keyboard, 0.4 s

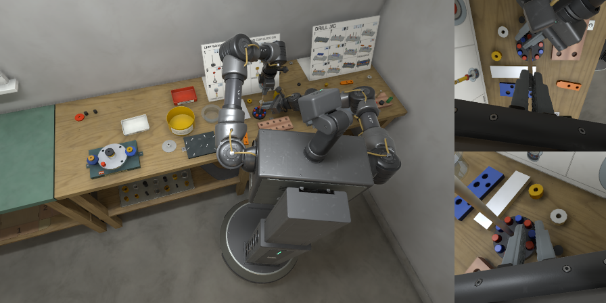R 262 1191 949, -67 64 37, 48 0 88, 15. L 239 1048 926, 0 100 0, 8 0 -100, 7. Base. Camera 1244, 4 88 48, 100 -4 0

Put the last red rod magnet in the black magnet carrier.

R> d49 r64 w6 e4 L> f2 z15
